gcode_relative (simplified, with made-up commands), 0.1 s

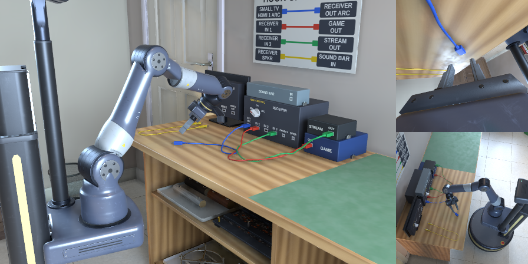R 429 237 66, -55 38 -74, -57 -82 0, 40. Base. Camera -114 -1179 478, 38 89 -27, 92 -40 -1

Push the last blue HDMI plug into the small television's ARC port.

G91 G1 X-1.5 Y1.6 Z-3.9
